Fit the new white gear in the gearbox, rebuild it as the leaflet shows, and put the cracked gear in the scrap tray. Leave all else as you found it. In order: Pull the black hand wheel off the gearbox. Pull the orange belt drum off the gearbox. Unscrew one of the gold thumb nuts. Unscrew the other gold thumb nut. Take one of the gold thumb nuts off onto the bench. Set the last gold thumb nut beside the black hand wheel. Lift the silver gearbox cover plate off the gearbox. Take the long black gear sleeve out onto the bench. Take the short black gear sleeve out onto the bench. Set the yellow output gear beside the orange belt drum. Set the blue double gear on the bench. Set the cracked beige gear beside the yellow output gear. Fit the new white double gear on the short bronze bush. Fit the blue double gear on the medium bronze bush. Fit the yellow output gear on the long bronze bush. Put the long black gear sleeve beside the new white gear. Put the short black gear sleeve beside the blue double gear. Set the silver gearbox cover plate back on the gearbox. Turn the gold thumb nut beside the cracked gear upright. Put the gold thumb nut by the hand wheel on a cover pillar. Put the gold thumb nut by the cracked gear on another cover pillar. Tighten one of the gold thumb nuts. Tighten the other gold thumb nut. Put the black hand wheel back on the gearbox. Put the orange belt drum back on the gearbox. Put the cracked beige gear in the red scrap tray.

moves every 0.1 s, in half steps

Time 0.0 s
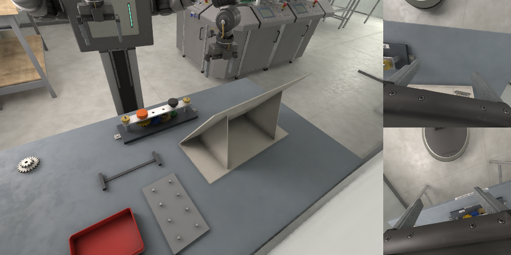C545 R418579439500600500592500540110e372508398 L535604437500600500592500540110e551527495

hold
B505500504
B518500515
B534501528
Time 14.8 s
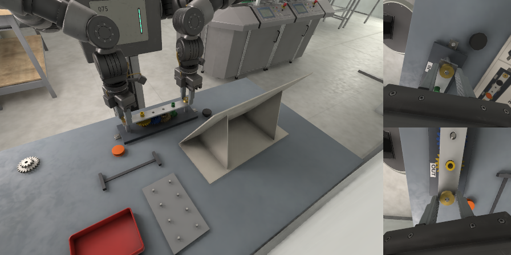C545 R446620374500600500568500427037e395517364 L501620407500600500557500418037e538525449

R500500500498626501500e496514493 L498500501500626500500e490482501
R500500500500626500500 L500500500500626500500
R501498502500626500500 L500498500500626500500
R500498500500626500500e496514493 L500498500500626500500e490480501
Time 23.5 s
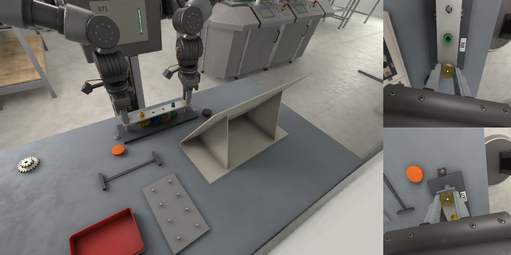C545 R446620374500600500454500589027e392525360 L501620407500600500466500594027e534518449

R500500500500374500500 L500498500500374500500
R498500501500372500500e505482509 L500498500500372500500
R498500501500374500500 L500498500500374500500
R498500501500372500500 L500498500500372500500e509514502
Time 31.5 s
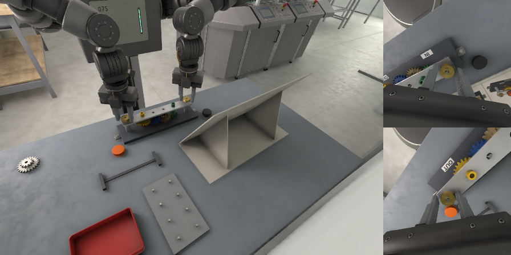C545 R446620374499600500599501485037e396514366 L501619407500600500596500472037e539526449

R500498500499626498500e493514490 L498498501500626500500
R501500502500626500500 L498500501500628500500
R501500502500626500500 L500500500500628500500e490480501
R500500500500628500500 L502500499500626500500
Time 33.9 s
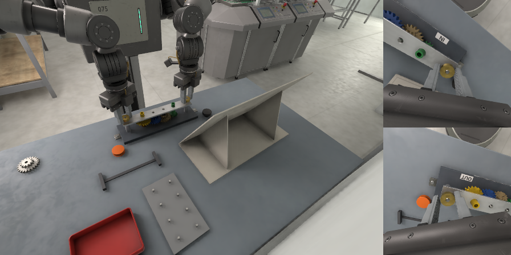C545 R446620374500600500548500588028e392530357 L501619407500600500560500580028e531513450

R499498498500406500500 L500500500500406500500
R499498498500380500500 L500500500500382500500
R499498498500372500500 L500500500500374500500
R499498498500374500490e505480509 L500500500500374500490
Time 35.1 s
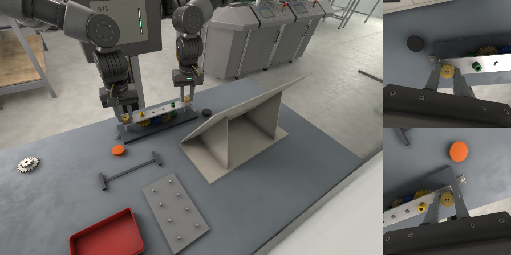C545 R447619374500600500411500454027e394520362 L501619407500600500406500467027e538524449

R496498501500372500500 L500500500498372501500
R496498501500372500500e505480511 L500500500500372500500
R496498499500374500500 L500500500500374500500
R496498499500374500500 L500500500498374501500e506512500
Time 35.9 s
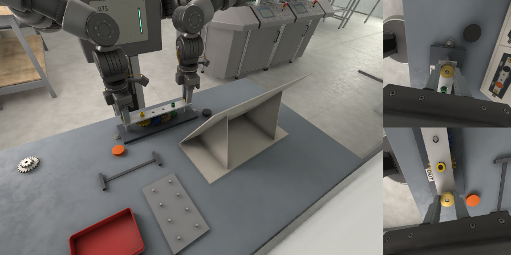C545 R447619374500600500565500424027e395515365 L501619407500600500554500416027e540528449

R498498499500372500500e499494504 L500498500500372500500e496490501
R498496499500374500500e497504497 L500498500500374500500
R498496499500374500500 L500496500500374500500
R498498499500400500500 L500498500501400502500
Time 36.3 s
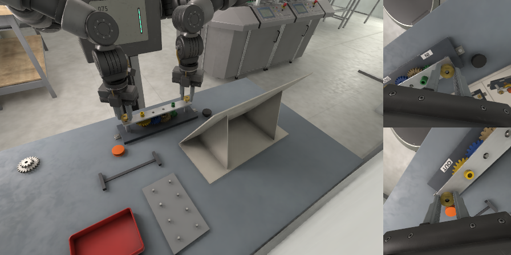C545 R447618374500600500600500504027e395514365 L501618407500600500599500489027e540528449

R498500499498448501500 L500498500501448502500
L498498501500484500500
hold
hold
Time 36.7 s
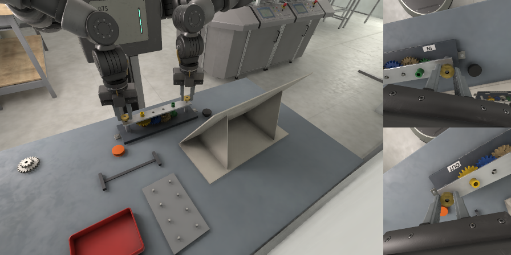C545 R447619374500600500596500527027e395514366 L501618407500600500599500513027e540529449

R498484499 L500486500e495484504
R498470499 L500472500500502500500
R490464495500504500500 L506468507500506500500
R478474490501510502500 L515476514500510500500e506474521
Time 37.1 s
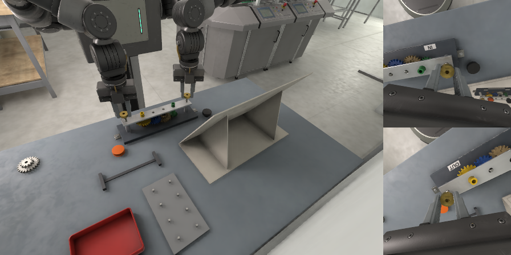C545 R446614373500600500597500526027e393511367 L501614407500600500599500511027e540525451

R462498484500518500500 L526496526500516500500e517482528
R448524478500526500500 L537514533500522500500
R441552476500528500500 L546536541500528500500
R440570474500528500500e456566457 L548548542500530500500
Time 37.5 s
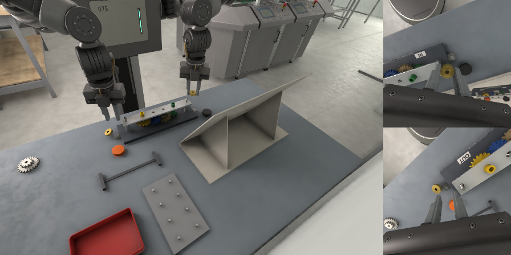C545 R436618370500600500599500510018e385513363 L508616414500600499600500497027e546525457

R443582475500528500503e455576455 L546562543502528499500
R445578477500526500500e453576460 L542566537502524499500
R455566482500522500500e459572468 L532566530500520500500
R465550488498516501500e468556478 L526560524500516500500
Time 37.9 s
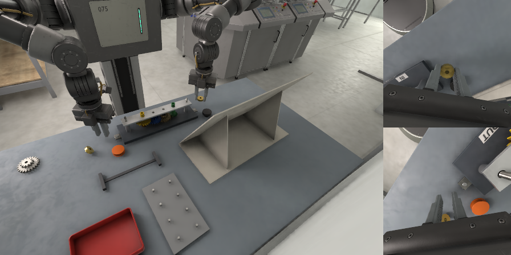C545 R426632365500600500600500494021e376529355 L516628421500600500598500480027e553533463

R481528493498508501500 L515548514500510500500
R493510498500502500522 L506534507498504501515
L501516502
hold
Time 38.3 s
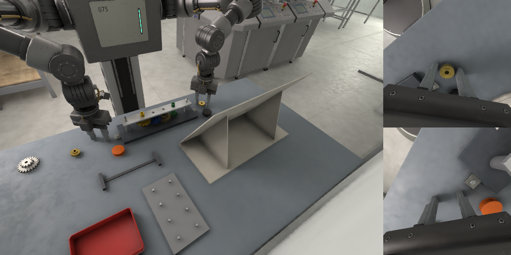C545 R423637364500600500599500489043e373533353 L519637423499600500597500474042e555539464

hold
hold
hold
hold
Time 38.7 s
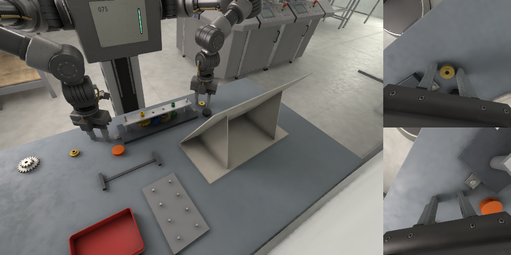C545 R423637364500600500599500489043e373533353 L519637423500600499597500474042e555539464

hold
R500486500 L500482500
R499472498500504500500 L500462500
R498456499500516500500 L500432500e491448513
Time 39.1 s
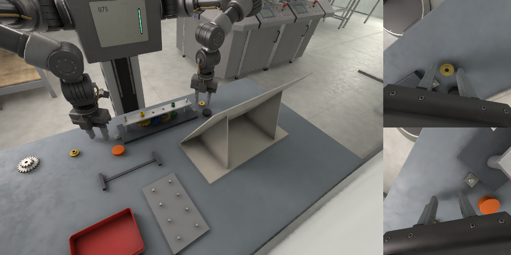C545 R423634364500600500599500488043e373531354 L519633423500600500597500474042e555537465

R493446498500534500503 L498412499502500499504
R488440495498558501500 L490408495501504498500
R484440490500578500505 L480424487500510500505
R484442488500588500500e469466514 L457452469500520500500
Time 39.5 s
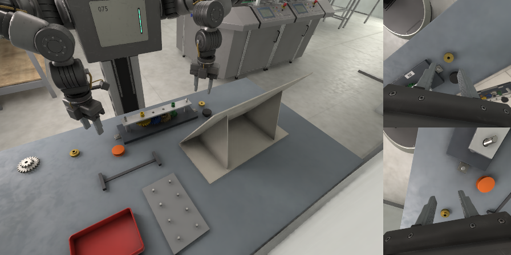C545 R421623363500600500588500452048e367525356 L517616422500600500596500471047e552524467

R484442490500586500500e471466515 L438476452500530500504
R487456491500568500500e476474511 L422492440502538499500
R492470494500546500500 L412498435500544500504
R494486495501524502500 L407500434500544500500
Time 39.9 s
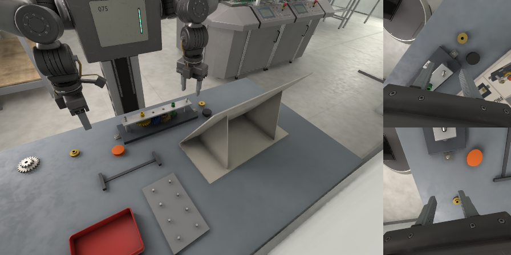C545 R418613361500600500555500416048e362519358 L502613411500600500586500448055e540521453

L410502435500544500500e418496428
L412506435500544500500e413496434
L412508436498544501500e413502438
L421510444498538501500e424508448
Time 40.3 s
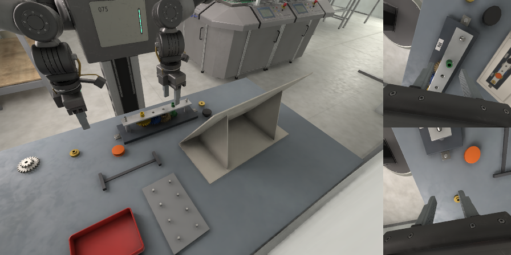C545 R418613361499600500552500414048e362519358 L486614399500600500568500427055e523521439

L436514454498530501500e435510459
L460526470500520500500
L481538485500510500500
L494540493
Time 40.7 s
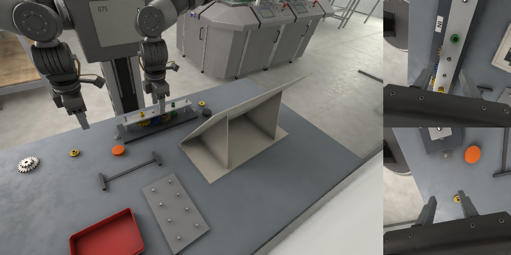C545 R418613361499600500552500415048e362519358 L474618391501600501553500415055e513525432

L499536498498500501474
L500522500
hold
hold
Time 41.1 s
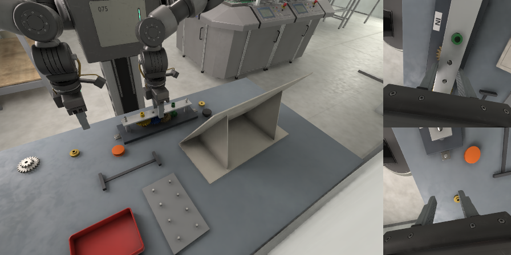C545 R418613361499600500552500415048e362519358 L474624390500600500552500415039e513528431

hold
hold
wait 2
L500488500
L500476500
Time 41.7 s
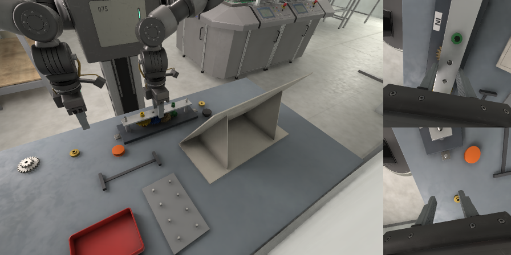C545 R418613361499600500552500415048e362519358 L474624390500600500552500415039e513528431

L500466500
R503498503 L501464502
R515500508 L503456503
R532500517 L509450510
